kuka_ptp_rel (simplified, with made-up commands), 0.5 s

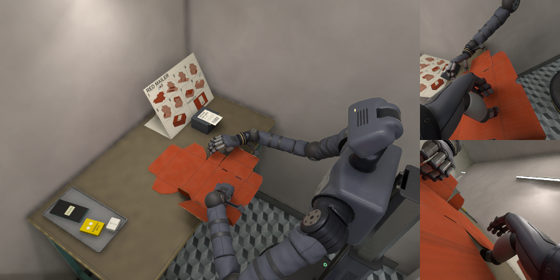R joints 24 20 -19 69 118 -47 -104, 635 -110 857, 54 60 -59, 23 57 79, 47, tips 15 16 124, 21 78 126, 4 78 125, -12 78 122, -27 80 109. L joints 34 43 -49 108 79 -59 -38, 446 86 851, 3 -14 -99, -16 98 -14, 32, tips 15 -23 125, 21 -70 126, 4 -70 126, -12 -71 122, -27 -73 109. Torso joints 704. Base. Camera 135 765 2019, 36 -59 -73, -84 -54 2

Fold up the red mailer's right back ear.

R: PTP_REL {A1 -0.14, A2 0.08, A3 -0.02, A4 0.33, A5 -0.05, A6 0.13, A7 0.11}
R: GRIP(47.5)
L: PTP_REL {A1 11.82, A2 -9.40, A3 -3.14, A4 -19.54, A5 2.59, A6 -10.71, A7 -10.50}
L: GRIP(32.1)
